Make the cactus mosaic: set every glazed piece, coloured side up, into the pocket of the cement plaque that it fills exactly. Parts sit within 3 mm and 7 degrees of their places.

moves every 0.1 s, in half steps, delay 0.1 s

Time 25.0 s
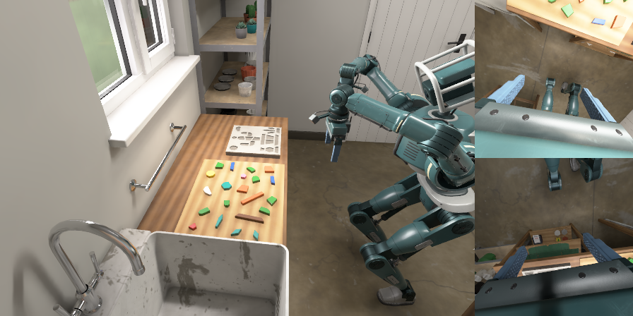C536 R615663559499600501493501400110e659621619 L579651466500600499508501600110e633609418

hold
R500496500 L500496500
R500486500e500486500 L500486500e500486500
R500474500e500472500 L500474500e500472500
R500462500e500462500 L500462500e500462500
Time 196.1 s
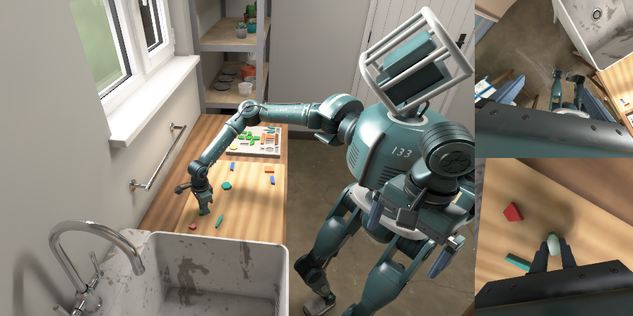C536 R456717457500600500449500586023e506627501 L569612331501600500449501586110e640574314

R501476502
R504466509500502500500
R507458519500504500500
R512460536500506500500
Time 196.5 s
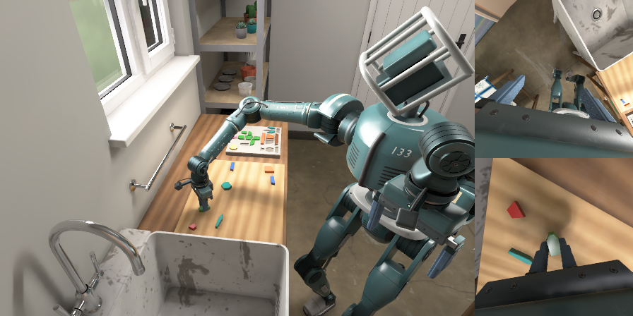C536 R456711459500600500449500586023e507625504 L569612331501600500449501586110e640574314

R519466555500508500500
R528480575499512498500
R533492588499514498500
R535498598500514500500
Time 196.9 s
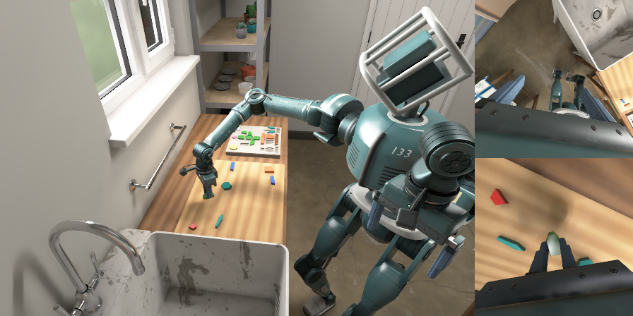C536 R461705472500600500456500590023e513622516 L569612331501600500449501586110e640574314

R536500602500516500500
R535500600500516500500
R536500602502516499500
R536500602502516499500
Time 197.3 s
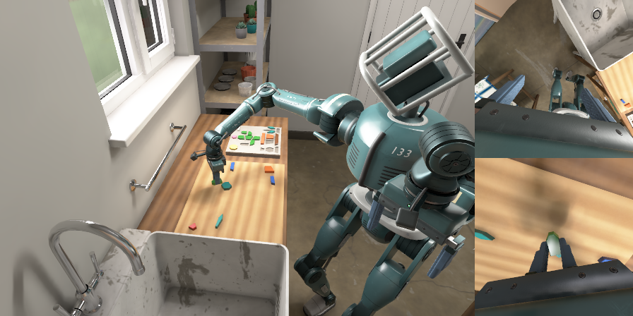C536 R468705491499600500465500594023e526622531 L569612331501600500449500586110e640574314

R538500601500516500500
R539500603500516500500
R536500602500516500500e563506533
R534500603502516499500e561508530
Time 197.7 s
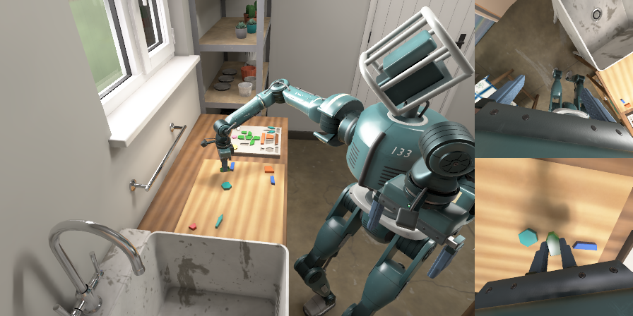C536 R477705516499600500478500598023e540622542 L569612331501600500449500586110e640574314

R536500602502516499500e560510526
R538500601500516500500
R537500604500516500500
R536498602500516500500
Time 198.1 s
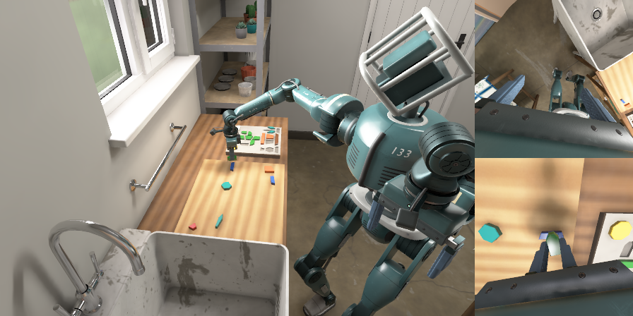C536 R484705539500600500491500600023e553624548 L569612331501600500449500586110e640574314

R536498602500516500500e539506511
R535500600502516499500e531510507
R535500600502516499500
R533500594500514500500
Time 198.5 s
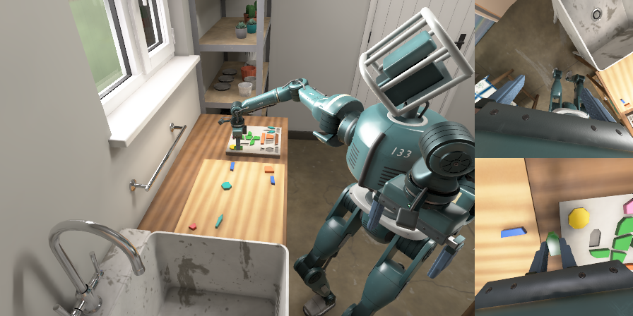C536 R492705561500600500503500600023e562625550 L569612331501600500449500586110e640574315

R533500588500514500500
R525500570502510499500
R520502557502508499500
R513506538500506500500
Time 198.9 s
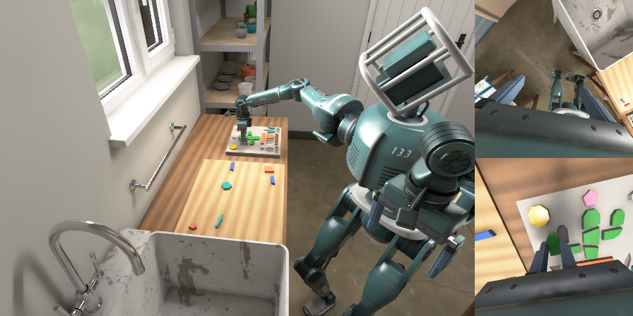C536 R498705578500600500512500599023e564625551 L569612331501600500449501586110e640574314

R508508525500504500500
R503508514
R501508504e504512499
R501508502e504512499
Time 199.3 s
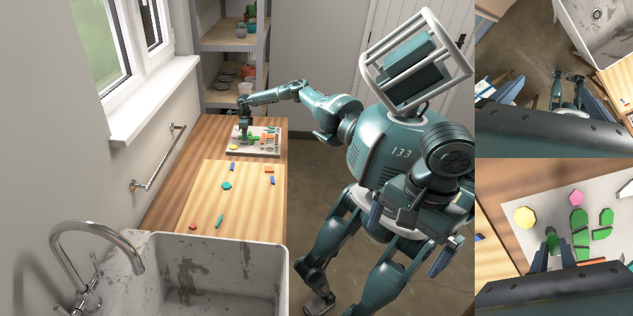C536 R500707583500600500514500599023e563626550 L569612331501600500449501586110e640574314

R500506500e497502499
hold
hold
R500500500
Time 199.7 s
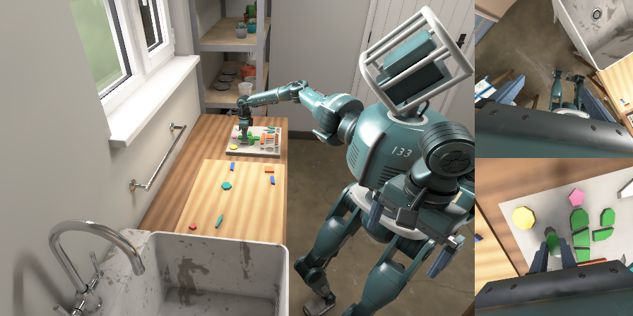C536 R500708583500600500514500599023e563627550 L569612331501600500449501586110e640574314

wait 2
R499506496
R496514495
R493518494
R497518497
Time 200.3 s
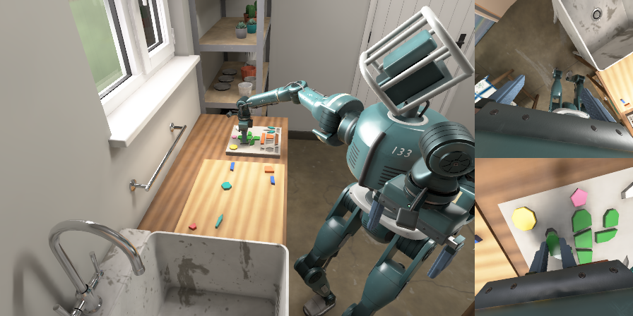C536 R499710583500600500514500599023e562627550 L569612331501600500449501586110e640574314

R499514498
R499512498
R499510498
R500508500
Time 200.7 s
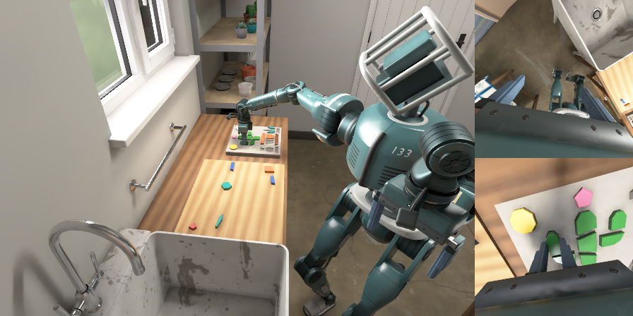C536 R499713582500600500514500599023e560628550 L569612331501600500449501586110e640574314

R500508500
R500508500
hold
R501504502
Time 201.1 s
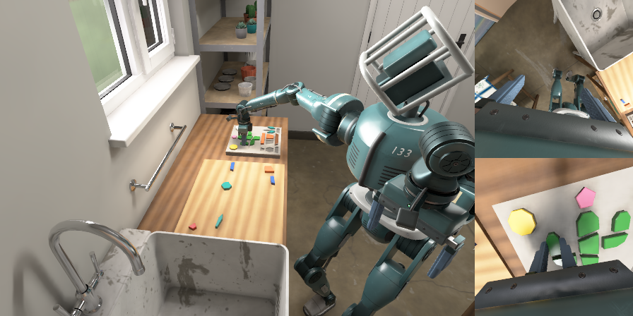C536 R499715582500600500514500599023e559629549 L569612331501600500449501586110e640574314

hold
hold
hold
R501504502500500500510
hold
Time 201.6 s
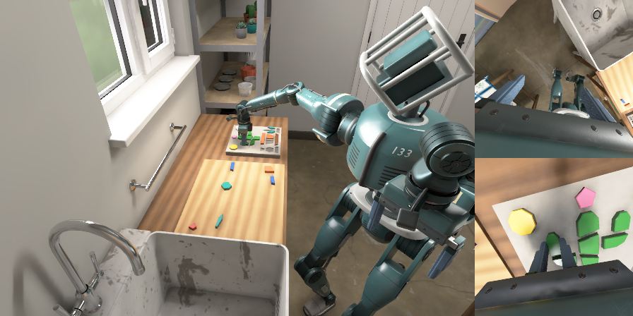C536 R499715582500600500514500599023e559629549 L569612331501600500449500586110e640574314

hold
hold
R499492498
R499482498
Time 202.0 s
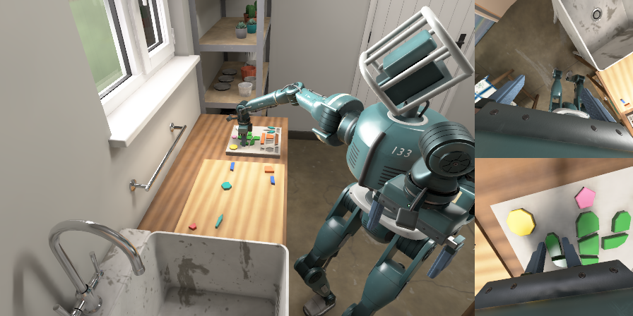C536 R499715582500600500514500599033e559629549 L569612331501600500449501586110e640574314

R499472496
R497462488500498500500
R491464471500494500500
R482480453500492500500e510496503
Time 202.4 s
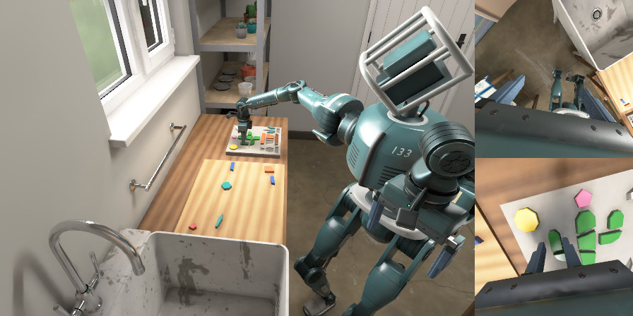C536 R499709581500600500514500599033e562627550 L569612331501600500449501586110e640574314

R475494437500490500500
R468500420500488500500
R466502408500484500500
R465502400500482500500
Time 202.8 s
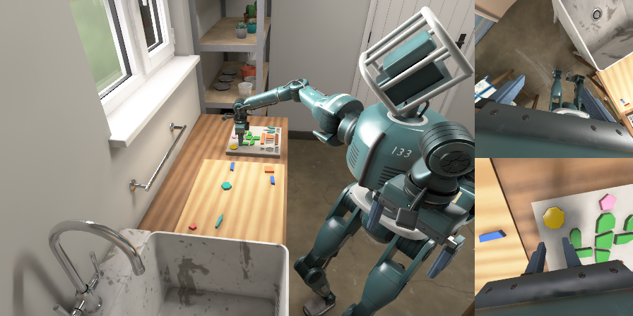C536 R494707568500600500506500600033e562625550 L569612331501600500449501586110e640574314

R464500398498484501500e474500493
R462500399498484501500e464502491
R461500397500484500500e454500486
R464502398499484498500e450498483
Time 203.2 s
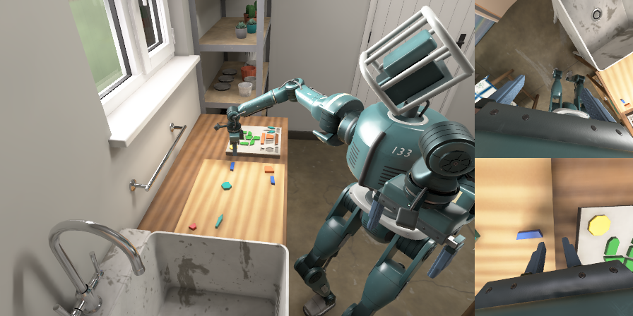C536 R486707546499600500493500600033e556624549 L569612331501600500449501586110e640574314

R463500401497484499500
R462500399500482500500
R464500398500484500500
R462500399498484501500
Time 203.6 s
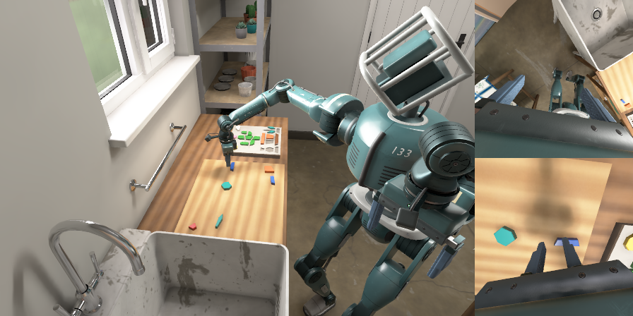C536 R478707524500600500481500598033e544623544 L569612331501600500449501586110e640574314

R462500399498484501500
R462500399500482500500
R463502401500482500500
R463500401500484500500
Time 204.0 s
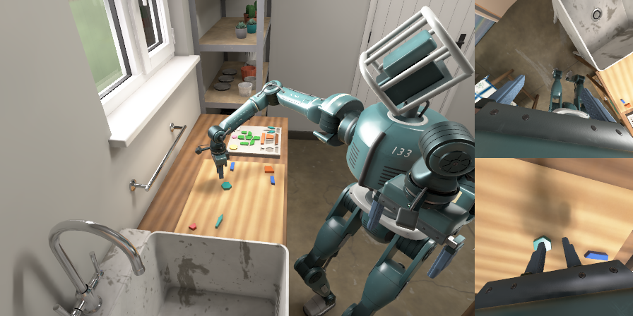C536 R470707501500600500468500595033e530622535 L569612331501600500449501586110e640574314

R462500399500484500500e436494435
R464500398498484501500e440494429
R462500399498484501500
R463500401500484500500
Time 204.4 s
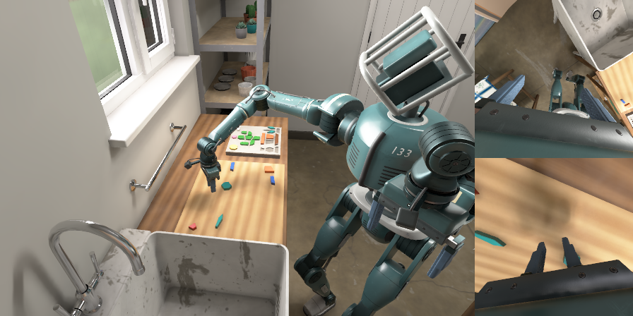C536 R462707479500600500457500590033e516621521 L569612331501600500449501586110e640574314

R464500398500484500500
R464500398501482502500
R464500404499484503500
R468500414500486500500
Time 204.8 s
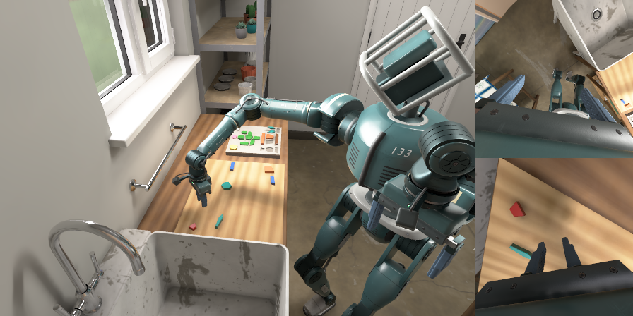C536 R454707457500600500446500584033e506622503 L569612331501600500449501586110e640574314

R474502429500488500500
R481504445500490500500
R486506465498494501500
R491510478
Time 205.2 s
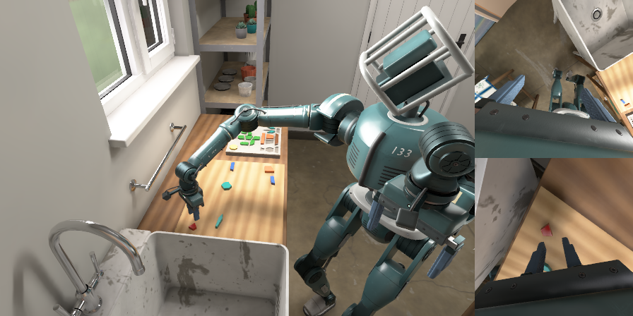C536 R448707441500600500438500579033e502626487 L569612331501600500449501586110e640574314

R496510489501498502500
R498506494
R498504501500500500500
hold
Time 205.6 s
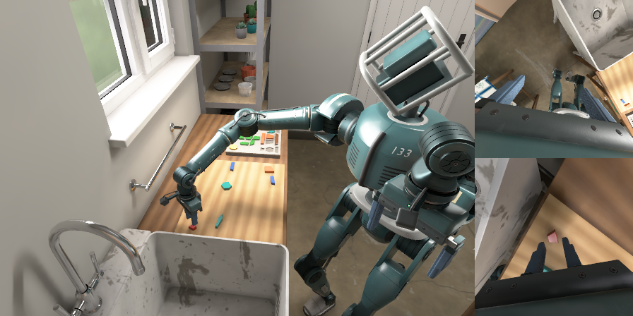C536 R447709438500600500437500577033e502627482 L569612331501600500449501586110e640574314

hold
hold
R501506497500498500500
R500514496500496500500
R500522496
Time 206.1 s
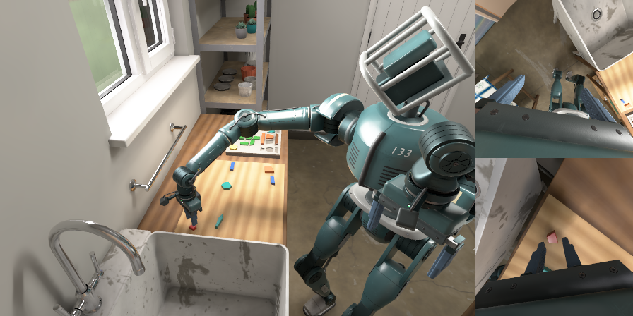C536 R447709438500600500437500578033e502628482 L569612331501600500449501586110e640574314

R501524497500498500500
R502524499
R500522500
R499516498
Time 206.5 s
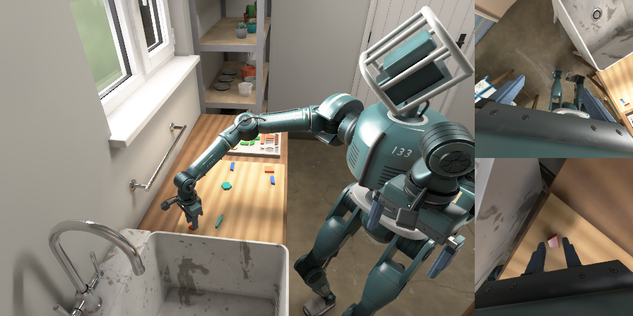C536 R447715437500600500435500576033e502631480 L569612331501600500449501586110e640574314

R500510500
hold
R500500500
hold
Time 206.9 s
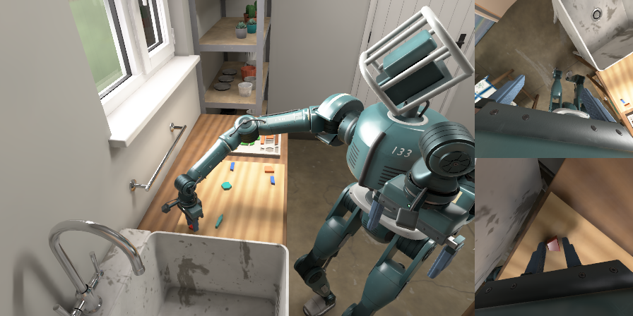C536 R447717437500600500435500576033e502632479 L569612331501600500449501586110e640574314

hold
R500500500500500500467
hold
hold
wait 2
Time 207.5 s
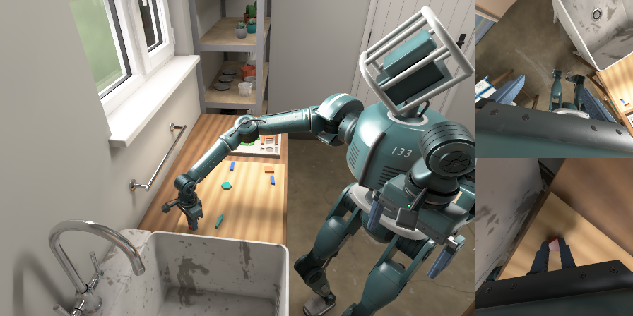C536 R447717437500600500435500576020e502632479 L569612331501600500449501586110e640574314

hold
R500494500
R500482500
R501470504500498500500
R507460512
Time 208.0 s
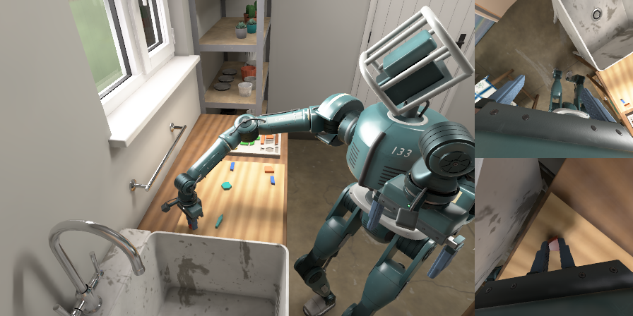C536 R447715437500600500435500576020e502631480 L569612331501600500449501586110e640574314

R515458528500496500500e501464547
R527462545500494500500e509458567
R538474563500490500500
R546488579499488498500
